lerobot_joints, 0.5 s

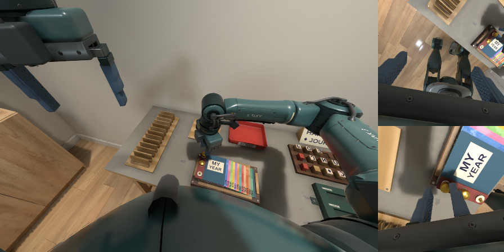R joints 73 38 -84 117 -104 91 156, 377 -115 105, 0 0 -100, -98 -21 0, 29. L joints 139 42 -100 114 -48 96 -108, 321 145 400, 0 0 -100, 0 -100 0, 110. Torso joints 405. Base. Head -8 47. Camera 108 -11 533, 68 -10 -73, -14 -99 0
{"right_j1.pos": 73.4, "right_j2.pos": 38.3, "right_j3.pos": -84.3, "right_j4.pos": 117.2, "right_j5.pos": -103.8, "right_j6.pos": 91.5, "right_j7.pos": 156.1, "right_grip.pos": 26, "left_j1.pos": 138.6, "left_j2.pos": 42.0, "left_j3.pos": -100.1, "left_j4.pos": 114.4, "left_j5.pos": -48.0, "left_j6.pos": 96.5, "left_j7.pos": -108.4, "left_grip.pos": 100, "t1.pos": 404.5, "forward.pos": 0.0, "left.pos": 0.0, "turn_left.pos": 0.0, "pan.pos": -8.0, "tilt.pos": 46.6}

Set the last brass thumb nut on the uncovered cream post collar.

{"right_j1.pos": 77.9, "right_j2.pos": 39.9, "right_j3.pos": -87.8, "right_j4.pos": 110.4, "right_j5.pos": -100.8, "right_j6.pos": 87.7, "right_j7.pos": 91.9, "right_grip.pos": 26, "left_j1.pos": 138.6, "left_j2.pos": 42.0, "left_j3.pos": -100.1, "left_j4.pos": 114.4, "left_j5.pos": -48.0, "left_j6.pos": 96.4, "left_j7.pos": -108.3, "left_grip.pos": 100, "t1.pos": 404.9, "forward.pos": 0.0, "left.pos": 0.1, "turn_left.pos": 0.0, "pan.pos": -8.0, "tilt.pos": 46.6}
